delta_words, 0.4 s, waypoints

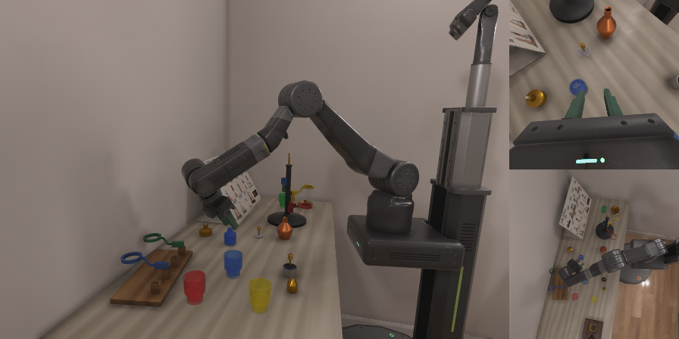R -74 352 922, 41 82 39, 69 0 -72, 36. Base. Camera 450, 0 18 98, 100 -2 0

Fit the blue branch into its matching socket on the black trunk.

R left 84 near 96 tipnear 7 cw 23 tipleft 12 B500500500
